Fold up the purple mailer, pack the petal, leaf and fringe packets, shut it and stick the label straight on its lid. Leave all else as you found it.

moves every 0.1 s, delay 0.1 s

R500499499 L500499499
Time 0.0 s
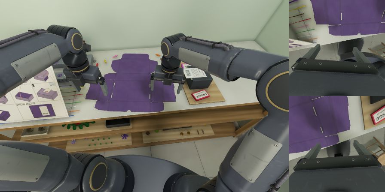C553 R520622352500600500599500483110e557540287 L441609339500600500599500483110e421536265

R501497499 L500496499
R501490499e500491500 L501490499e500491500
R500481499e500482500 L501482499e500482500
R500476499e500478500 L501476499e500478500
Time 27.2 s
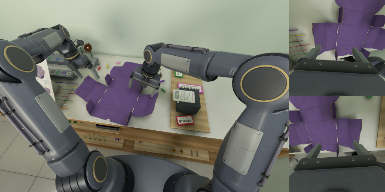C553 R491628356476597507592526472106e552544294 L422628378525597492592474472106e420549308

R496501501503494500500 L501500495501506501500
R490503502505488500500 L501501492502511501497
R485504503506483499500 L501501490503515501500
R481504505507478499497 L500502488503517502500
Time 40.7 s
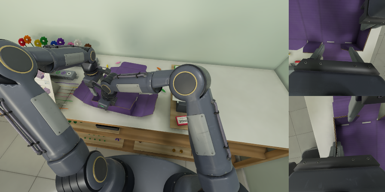C553 R441655350464593509527501596003e527567314 L431647375499600501470501404081e420548308

L499494494
L500481499
L505478521
L510485540
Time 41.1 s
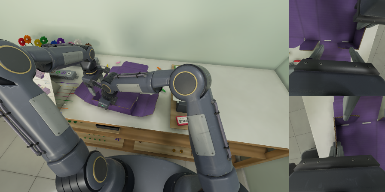C553 R442655351464593511529500596003e527567314 L431644374499600499471499404085e420547306

R501500500 L513495548
L513500547
R501501499 L510509538
R501502499 L506518525
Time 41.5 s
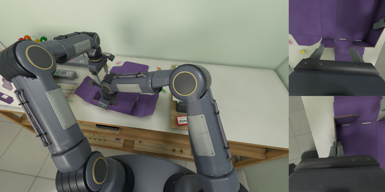C553 R442655351464593512529499596003e527566314 L435641394500600499471499404085e424556320

R501503498 L503523513
R501504499 L501522504
L500515499
L500507498
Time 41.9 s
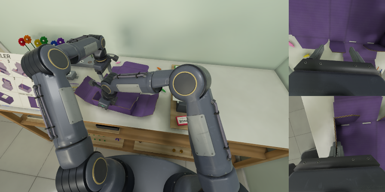C553 R442655351464593512529499596003e527566314 L437650401500600500471500404085e426564328

hold
hold
L501499500
hold
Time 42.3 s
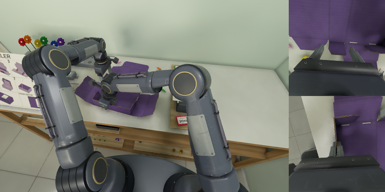C553 R442655351464593512529499596003e527567314 L436652401500600500471500404085e426564329

L501499498
L500501496
L498503493
L498502493
